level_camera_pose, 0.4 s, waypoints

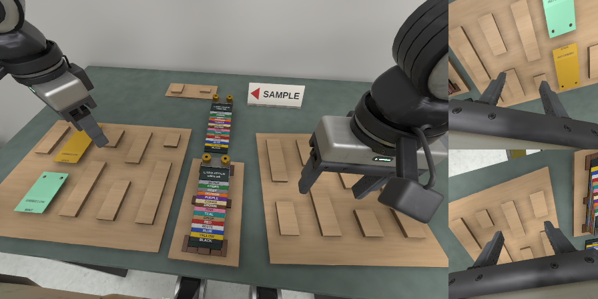R 164 268 139, 0 100 -1, -99 0 10, 72. L -255 268 256, 0 100 1, -80 0 60, 60. Base. Head 6 52. Camera 380, 0 78 62, 100 0 0
R541567285500600499401500510072 L436567314500600501420500560060 B500500500 E500500

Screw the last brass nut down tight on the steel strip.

done
